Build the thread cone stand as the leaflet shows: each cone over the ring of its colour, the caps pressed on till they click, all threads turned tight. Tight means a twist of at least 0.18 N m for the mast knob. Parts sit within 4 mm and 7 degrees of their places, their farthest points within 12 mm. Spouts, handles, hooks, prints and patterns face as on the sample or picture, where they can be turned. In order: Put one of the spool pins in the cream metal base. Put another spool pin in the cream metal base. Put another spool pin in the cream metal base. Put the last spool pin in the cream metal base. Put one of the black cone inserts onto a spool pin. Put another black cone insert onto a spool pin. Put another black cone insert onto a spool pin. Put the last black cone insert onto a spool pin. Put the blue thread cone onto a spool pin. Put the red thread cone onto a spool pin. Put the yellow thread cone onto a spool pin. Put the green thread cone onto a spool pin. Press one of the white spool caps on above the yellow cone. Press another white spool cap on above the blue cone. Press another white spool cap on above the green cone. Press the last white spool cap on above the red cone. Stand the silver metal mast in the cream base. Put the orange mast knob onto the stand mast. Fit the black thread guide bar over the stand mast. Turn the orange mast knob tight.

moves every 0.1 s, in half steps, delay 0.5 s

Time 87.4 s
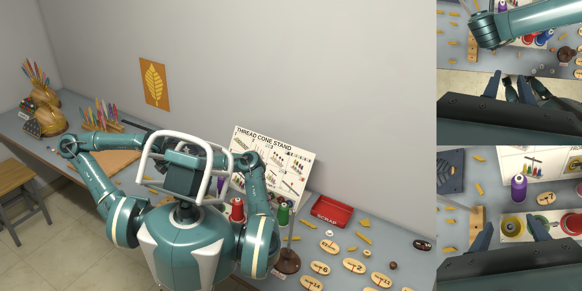C536 R476764555526583549589499454068e529695496 L459714503527592529573500432034e372677501

R617514461490480503500e619500439
R617516461488480503500e613508431
R616518459488478503500e605516424
R614522460488478503500e597520417
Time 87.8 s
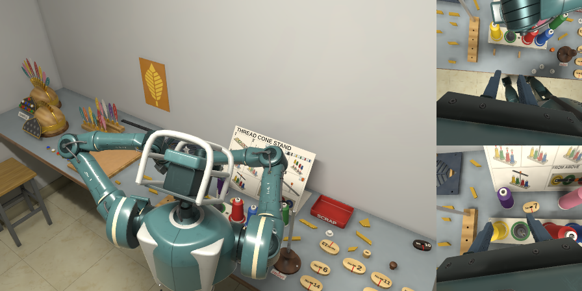C536 R496758549519586547594499465068e555690490 L459714503527592529573500432034e372677501

R616522459489480501500e587522410
R617520456489480501500e577526407
R612520456489482501500e564528408
R607520459491484500500e553528412
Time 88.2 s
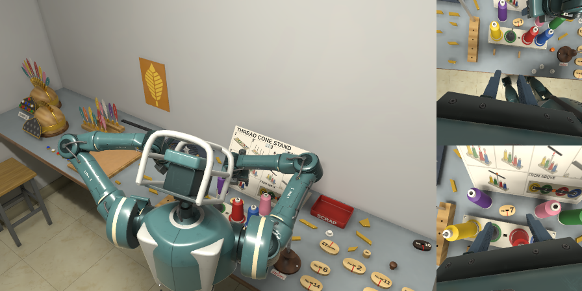C536 R521760541509589544598499480068e580692475 L459714503527592529573500432034e372677501

R586518467496488500500e535520430
R561512475497494499500e522516449
R533506486497498499500
R513502494
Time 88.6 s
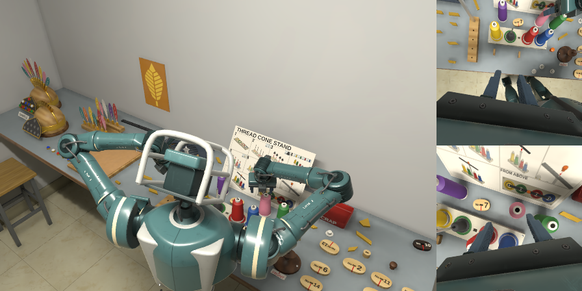C536 R546765533502593538600500495068e596697456 L459714503527592528573500432034e372677501

R503500501
hold
R500502500
R500516500
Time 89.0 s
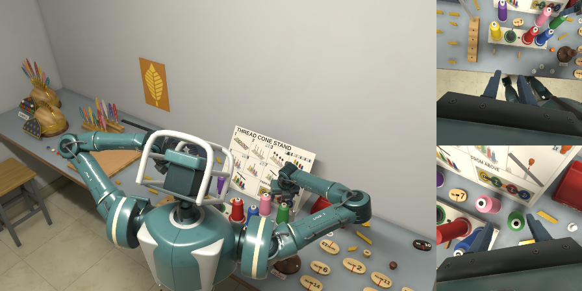C536 R562768526499594535600500503068e602701444 L459714502527592529573500432034e372678501

R501536502
R501550502
R502556499
R502552499
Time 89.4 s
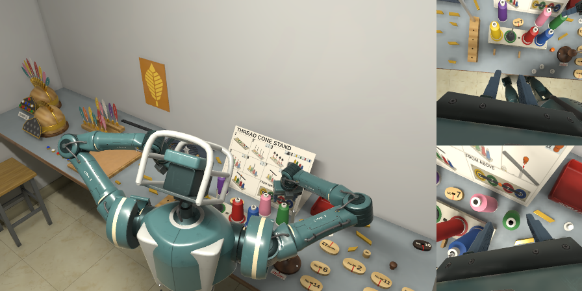C536 R563768526499594534600500503068e602701444 L459714503527592529573500432034e372677501

R500544500
R498528501
hold
hold
